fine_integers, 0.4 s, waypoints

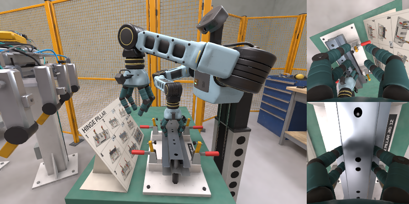R 319 154 132, 0 1 -100, -99 17 0, 45, tips 19 -30 130, 19 31 131, -19 31 131, -19 -30 131. L 484 323 327, 0 -1 -100, 86 -52 0, 26, tips 19 22 131, 19 -21 131, -19 -21 131, -19 21 131. Base. Camera 479 774 487, -10 -95 -29, -99 12 -2
31864,15370,13198,-20242,23970,121,4468,1908,-2988,13018,1857,3100,13078,-1857,3084,13069,-1857,-3011,13064,48446,32273,32705,27320,15398,-37,2643,1858,2164,13125,1857,-2099,13120,-1857,-2102,13109,-1857,2126,13100,0,0,0

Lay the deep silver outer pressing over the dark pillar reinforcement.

31785,15399,12301,-20233,23961,122,2986,1808,113,11818,1857,-1706,10548,-1857,-1716,10469,-1857,1689,10464,48401,32235,32740,27325,15404,-24,2685,1858,2183,13129,1857,-2122,13128,-1857,-2133,13117,-1857,2127,13116,-16,-2,1
